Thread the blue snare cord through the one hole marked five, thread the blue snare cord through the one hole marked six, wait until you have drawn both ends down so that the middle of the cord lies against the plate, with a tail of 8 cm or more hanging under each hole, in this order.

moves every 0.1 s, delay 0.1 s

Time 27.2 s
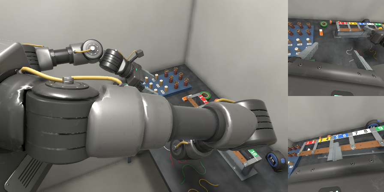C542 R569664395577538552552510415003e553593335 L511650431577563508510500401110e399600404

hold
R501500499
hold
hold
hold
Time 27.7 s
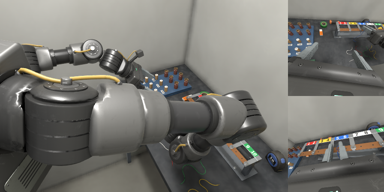C542 R569664396578536552552510415019e553594336 L511650431577563508510500401110e399600404

hold
hold
hold
hold
hold
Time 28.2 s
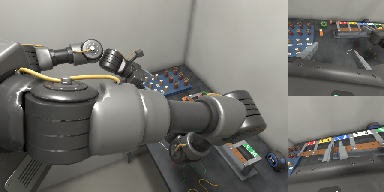C542 R569664396578536552552510415019e553594336 L511650431577563508510500401110e399600404

Re499507493
R499500500e499514485
Re499517480
Re499516480
Re498516480
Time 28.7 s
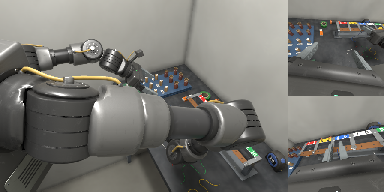C542 R569664396578536551552510415019e552600330 L511650431577563508510500401110e399600404

Re497516480
Re496516480
Re495517481
Re495517481
Re493517482
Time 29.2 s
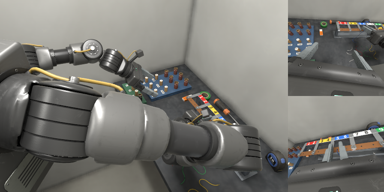C542 R569664396578536551552510415019e551608320 L511650431577563508510500401110e399601404

Re492516482
Re491517482
Re490518483
Re489518483
R500499500e487518483
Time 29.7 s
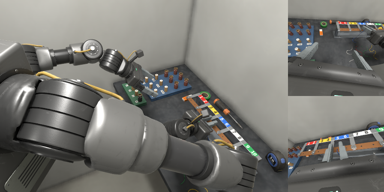C542 R569664396578536552552510415019e546617311 L511650431577563508510500401110e399601404

Re486519483
Re484520484
Re482521485
Re480521485
Re477522486
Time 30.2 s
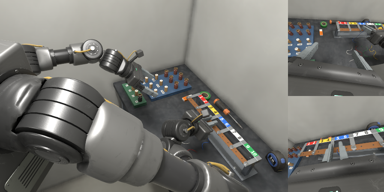C542 R569664396578536552552510415019e538627302 L511650431577563508510500401110e399600404

Re475522487
Re473523488
Re471523490
Re468523492
Re466522495
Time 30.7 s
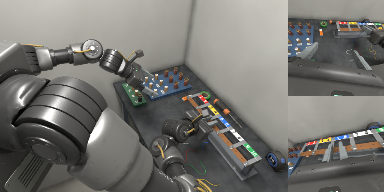C542 R569664396578536552552510415019e527636298 L511650431577563508510500401110e399600404

R499500499e466521496
R497500497e476514497
R494499496
R492499495
R492500494
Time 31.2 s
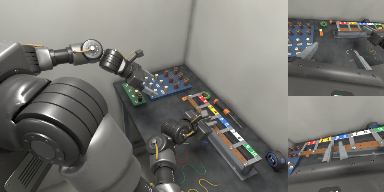C542 R567664395578536552552510415019e514644295 L511650431577563508510500401110e399600404

R491500494
R489500493500500499500
R488503493499500497500
R489506494499499494500
R492510496499498491500
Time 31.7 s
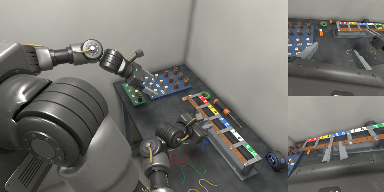C542 R562665391578534552552508415019e510646292 L511650431577563508510500401110e399600404

R494511497498498490500
R496509498499498493500
R498504499500499496500
hold
hold
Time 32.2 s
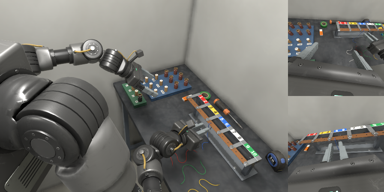C542 R560669390580526554555500417019e507647291 L511650431577563508510500401110e399600404

hold
R506504498501496499500
R511509495502492497500
R515512493503490496500
R514512494503489496500
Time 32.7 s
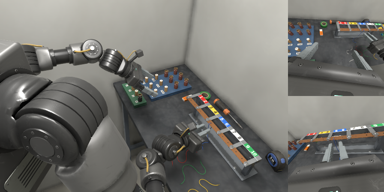C542 R563671389577522559561500421019e512643286 L511650432577563508510500401110e399600404

R513509497502491497500
R511506501501494498500
R510502506501497499500
R509500509
R505499509
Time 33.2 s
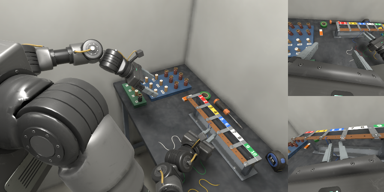C542 R569674390571517568569500428019e518640285 L511650431577563508510500401110e399600404

R499500509
R495500509
R495500508
R499500507
R504500507
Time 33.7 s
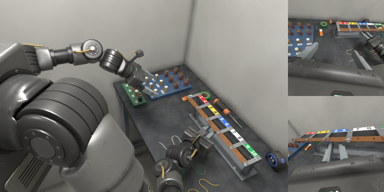C542 R569674394571517568569500428019e517641288 L511650431577563508510500401110e399600404

R507499507e505498508
R506499506e505498507
R504500504e503499504
Re501500502
hold
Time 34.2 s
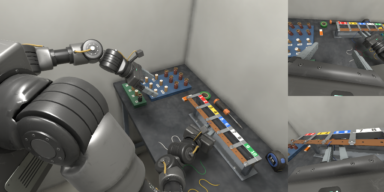C542 R571674397571517568569500428019e519641291 L511650431577563508510500401110e399600404

hold
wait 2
R500500500500500500481
hold
hold
R499499500
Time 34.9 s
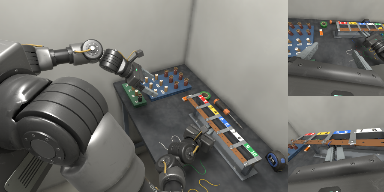C542 R571674397571517568569500428000e519640291 L511650431577563508510500401110e399600404

hold
hold
R500504499498500502500
R500511497494500506500
R501516494492500509500
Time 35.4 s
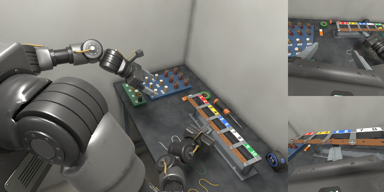C542 R571676396570522567569500428000e519640291 L511650431577563508510500401110e399600404

R501518493491500510500
R502520490491501510500
R503522487491501510500
R504524485491502509500
R505523484491502509500
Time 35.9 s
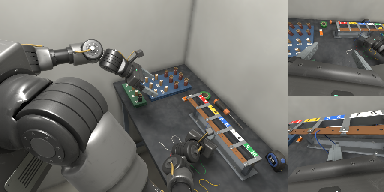C542 R573687391566544561568500427000e523637287 L511650431577563508510500401110e399600404

R504524484491502510500
R504523484491501510500
R503520487493501508500e508493497
R502513490495501505500
R501507495497501503520
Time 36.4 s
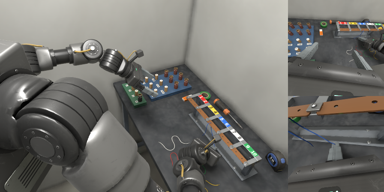C542 R574697384560560553566500425000e526634285 L511650431577563508510500401110e399600404

R500503498
hold
hold
hold
hold
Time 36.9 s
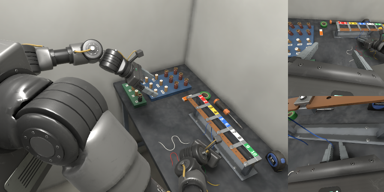C542 R574698383560561552566500425020e526634285 L511650431577563508510500401110e399600404

hold
hold
R497499497
R494498494
R489496489
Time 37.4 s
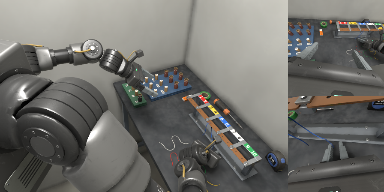C542 R573698382559561552566500425020e526634284 L511650431577563508510500401110e399600404

R486494484
R483494481
R482493482
R483491488501499499500
R485488496503498497500
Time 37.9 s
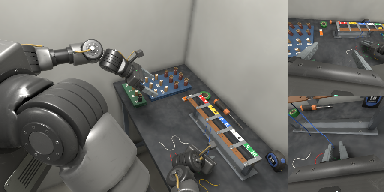C542 R565694374559561552566500425020e524632275 L511650431577563508510500401110e399600404

R488485506506497494500
R490482513508496491500
R492479518510496490500
R492479519510496490500
R492479519510496490500
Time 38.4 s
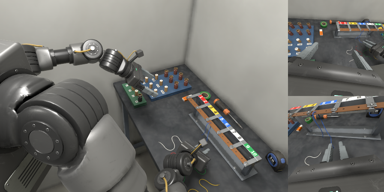C542 R560685381563545564571501429020e520635275 L511650431577563508510500401110e399600404

R492481518509496491500e494507509
R494485514507497493500
R496490509504498496500
R498495504502499498500
hold
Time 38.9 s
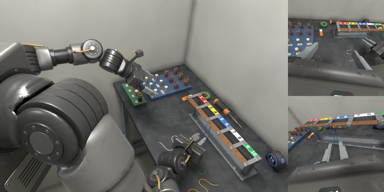C542 R558679387564531570574500433020e518637278 L511650431577563508510500401110e399600404

hold
hold
hold
hold
hold
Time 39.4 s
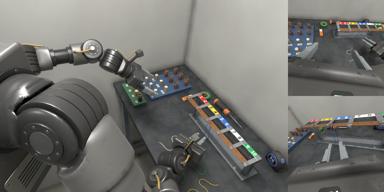C542 R558679387564531570574500433020e518637278 L511650431577563508510500401110e399600404

hold
hold
hold
hold
hold
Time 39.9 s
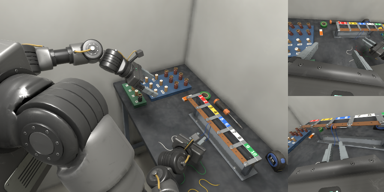C542 R558679387564531570574500433020e518637278 L511650431577563508510500401110e399600404

hold
hold
hold
hold
hold
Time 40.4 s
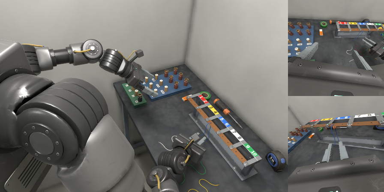C542 R558679387564531570574500433020e518637278 L511650431577563508510500401110e399600404

hold
hold
hold
hold
hold
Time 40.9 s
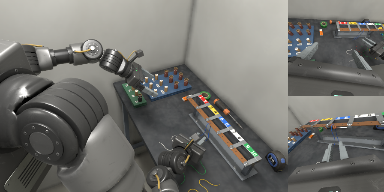C542 R558679387564531570574500433020e518637278 L511650431577563508510500401110e399600404

R503502506
R506504512
R507505515
R507504513
R508502511
R509500510
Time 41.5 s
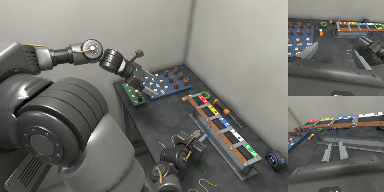C542 R561681392564531570574500433020e518639284 L511650432577563508510500401110e399600404

R509499510
R508500509
R506500506
R502500502
hold
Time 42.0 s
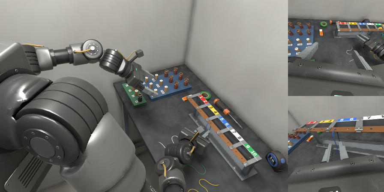C542 R565681397564531570574500433020e520639288 L511650432577563508510500401110e399600404

R499499500500500500480
hold
R500500500
hold
R500500499
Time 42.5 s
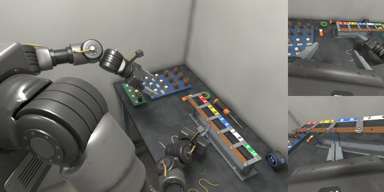C542 R565681397564531570574500433000e520639288 L511650431577563508510500401110e399600404

R498498493
R497496486
R497496483
R497496484
R498497490
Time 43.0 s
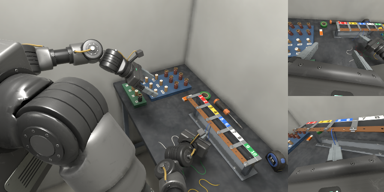C542 R564679391564531570574500433000e520637282 L511650431577563508510500401110e399600404

R500498496
hold
R500500500
hold
hold
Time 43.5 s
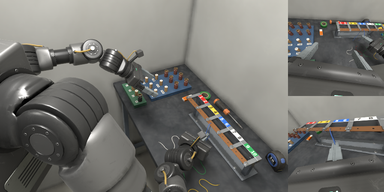C542 R563679390564531570574500433000e520637281 L511650432577563508510500401110e399600404

hold
hold
R499496499
R498492498
R497484496499500499500e508493494
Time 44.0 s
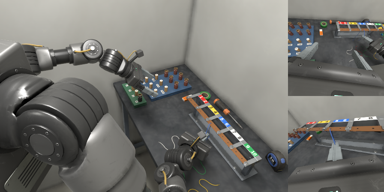C542 R563678389564531570574500433000e521636280 L511650432577563508510500401110e399600404

R497477495497499499500
R498471496494498499500
R500468498492497499500
R502466499491497498500
R502468499490497498500
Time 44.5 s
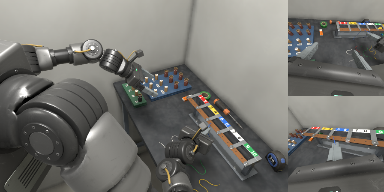C542 R562665387562536569576493435000e530628276 L511650431577563508510500401110e399600404

R505473500490497498500
R508481502491497498500
R513490505492497498500
R516497506493497499500
R517501506493497499500
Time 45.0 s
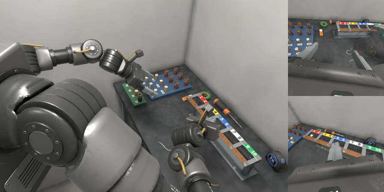C542 R567655388560545566579480442000e541617278 L511650431577563508510500401110e399600404

R516503504494498499500
R513502503e510488505
R510502502499499500500
R505501502
hold
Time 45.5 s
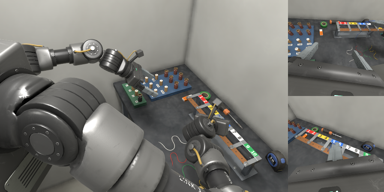C542 R573656390559549565580476445000e545612280 L511650431577563508510500401110e399600404

hold
R500499500
hold
hold
hold
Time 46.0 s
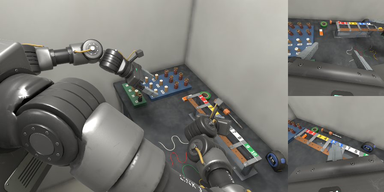C542 R574656391559549565580476445000e545612280 L511650431577563508510500401110e399600404

hold
hold
hold
hold
hold
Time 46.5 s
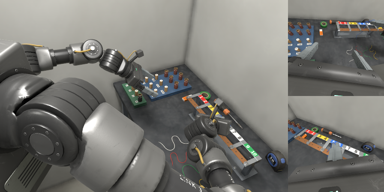C542 R574656390559549565580476445000e545612280 L511650431577563508510500401110e399600404

hold
hold
hold
hold
hold
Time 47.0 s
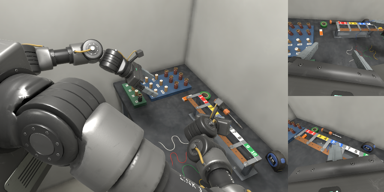C542 R574656390559549565580476445000e545612280 L511650431577563508510500401110e399600404

hold
hold
hold
hold
hold
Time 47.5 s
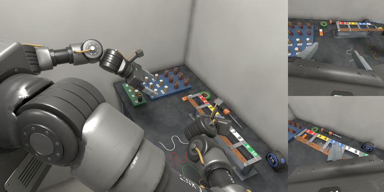C542 R574656390559549565580476445000e545612280 L511650431577563508510500401110e399600404

hold
hold
hold
hold
hold
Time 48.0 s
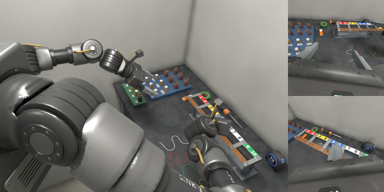C542 R574656390559549565580476445000e545612280 L511650431577563508510500401110e399600404

hold
hold
hold
hold
hold
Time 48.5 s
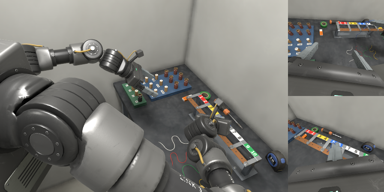C542 R574656390559549565580476445000e545612280 L511650431577563508510500401110e399600404

hold
hold
hold
hold
hold
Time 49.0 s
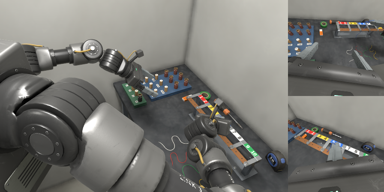C542 R574656390559549565580476445000e545612280 L511650431577563508510500401110e399600404

hold
hold
hold
hold
hold
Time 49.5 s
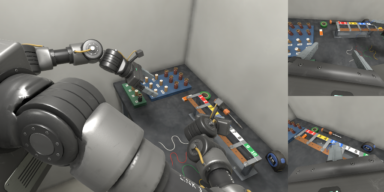C542 R574656390559549565580476445000e545612280 L511650431577563508510500401110e399600404

hold
hold
hold
hold
hold
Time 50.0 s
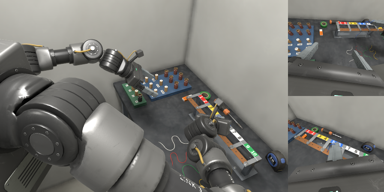C542 R574656390559549565580476445000e545612280 L511650431577563508510500401110e399600404

hold
hold
hold
hold
hold
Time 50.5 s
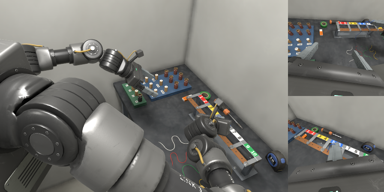C542 R574656390559549565580476445000e545612280 L511650431577563508510500401110e399600404

hold
hold
hold
hold
hold
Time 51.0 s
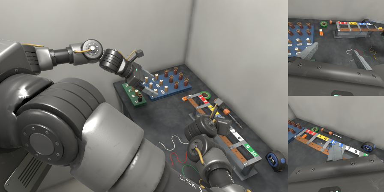C542 R574656390559549565580476445000e545612280 L511650431577563508510500401110e399600404

hold
R499501499
R498502499
R498502499
R498501499
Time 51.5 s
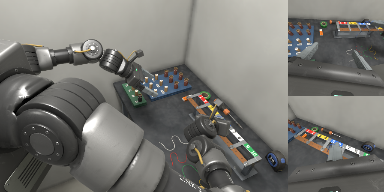C542 R573657390559549565580476445000e545612280 L511650431577563508510500401110e399600404

R498501499
R498502499
R498503499
R499503500
R499503501
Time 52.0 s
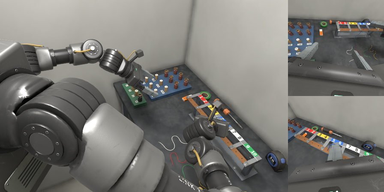C542 R573658390559549565580476445000e544613279 L511650431577563508510500401110e399600404

R499503502
R498504502
R498505503
R498506502
R499506502
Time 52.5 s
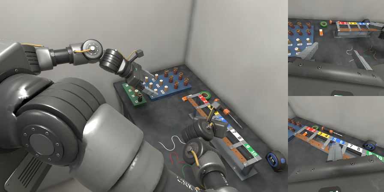C542 R572660391559549565580476445000e543615280 L511650431577563508510500401110e399600404

R499505501
hold
hold
hold
hold
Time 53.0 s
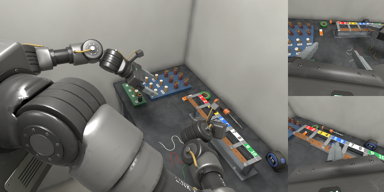C542 R572662391559549565580476445000e542617281 L511650431577563508510500401110e399600404

hold
hold
hold
hold
hold
